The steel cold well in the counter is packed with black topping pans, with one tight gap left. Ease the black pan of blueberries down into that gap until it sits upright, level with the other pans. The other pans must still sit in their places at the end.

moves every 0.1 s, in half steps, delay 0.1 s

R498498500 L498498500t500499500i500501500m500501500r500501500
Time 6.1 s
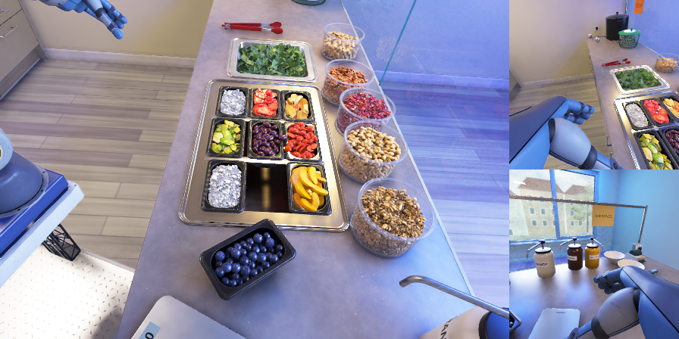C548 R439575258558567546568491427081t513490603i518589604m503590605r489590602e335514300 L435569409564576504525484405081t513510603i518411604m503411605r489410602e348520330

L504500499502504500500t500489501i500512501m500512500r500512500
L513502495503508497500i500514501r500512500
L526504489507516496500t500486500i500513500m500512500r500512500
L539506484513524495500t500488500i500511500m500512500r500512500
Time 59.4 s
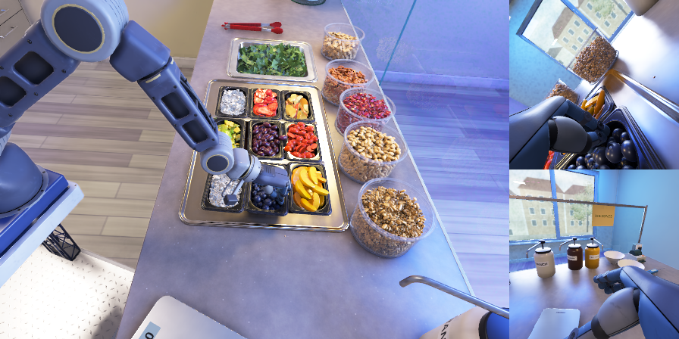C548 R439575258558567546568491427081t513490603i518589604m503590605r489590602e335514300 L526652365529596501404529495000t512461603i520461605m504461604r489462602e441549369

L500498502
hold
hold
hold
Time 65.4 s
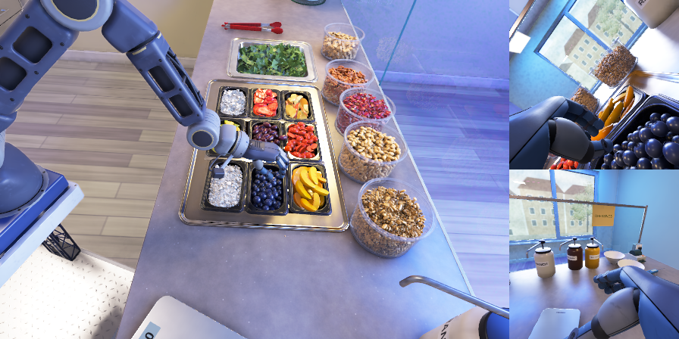C548 R439575258558567546568491427081t513490603i518589604m503590605r489590602e335514300 L521643375543590499410543502015t513475605i518447605m504447605r489446602e433544383

L459500434e498482459
L463504443e501490465
L469506452e503494470
L479506466e503498481
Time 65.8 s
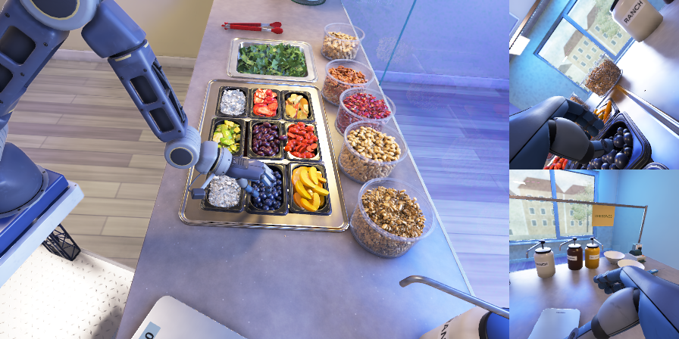C548 R439575258558567546568491427081t513490603i518589604m503590605r489590602e335514300 L513643363543590499410543502015t513475605i518447605m504447605r489446602e432540375

L486504479
L494502491
hold
hold
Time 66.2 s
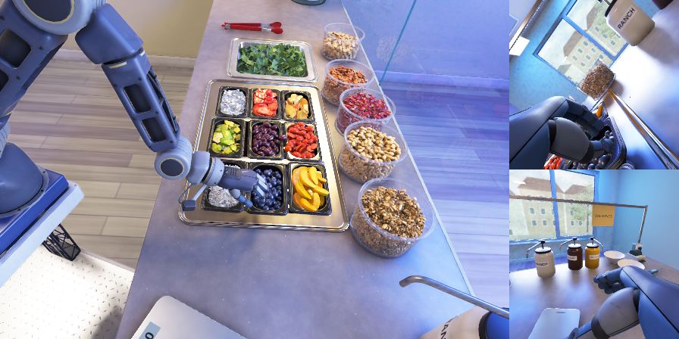C548 R439575258558567546568491427081t513490603i518589604m503590605r489590602e335514300 L509644356543591499410543502015t513475605i518447605m504447605r489446602e433540372

L496484499t500503500i500498501m500497501r500498500
L492468500t500510500i500490501m500489501r500490500
L482452500501500496500i500490500m500490500
L471442501500500494500
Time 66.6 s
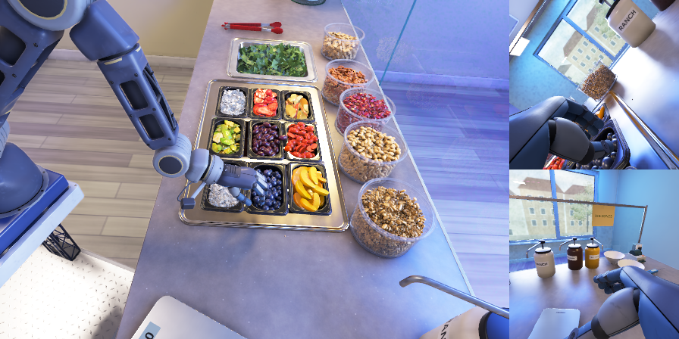C548 R439575258558567546568491427081t513490603i518589604m503590605r489590602e335514300 L509641356542591499410543502022t513478605i518444606m504443606r489443602e430538371

L461436501500500492500
L453436501499500488500
L447442501499500486500t500501500
L447450501501500487500
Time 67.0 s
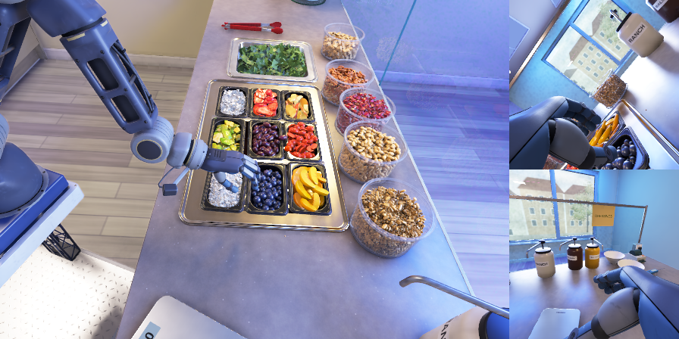C548 R439575258558567546568491427081t513490603i518589604m503590605r489590602e335514300 L501628356549587499413549502035t513484605i518436605m504436605r489436602e419528369

L459462502501500489500
L471476501500500492500
L484488500499500496500
hold
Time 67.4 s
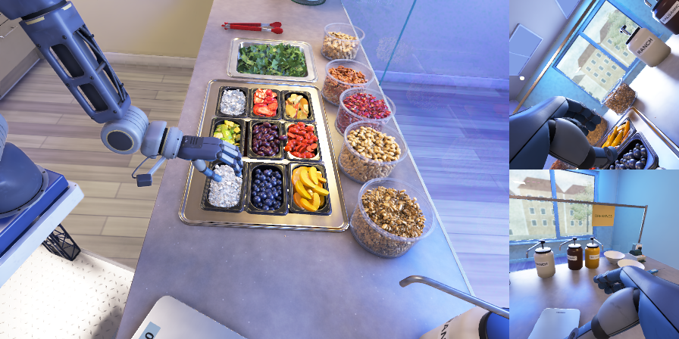C548 R439575258558567546568491427081t513490603i518589604m503590605r489590602e335514300 L493620356555583499417555502036t513485605i518436605m504436605r489436602e410523367

hold
hold
hold
hold
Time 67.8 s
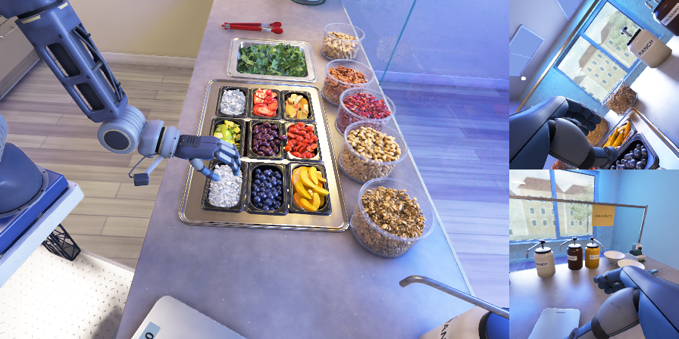C548 R439575258558567546568491427081t513490603i518589604m503590605r489590602e335514300 L492619356556583499417556502036t513485605i518436605m504436605r489436602e409523367

hold
hold
hold
hold
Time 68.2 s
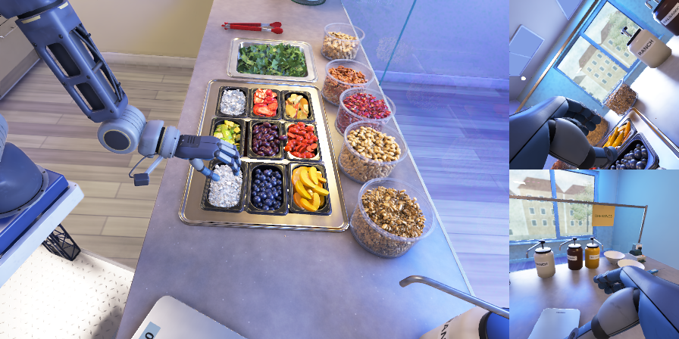C548 R439575258558567546568491427081t513490603i518589604m503590605r489590602e335514300 L492619356556583499417556502036t513485605i518436605m504436605r489436602e409523367

done
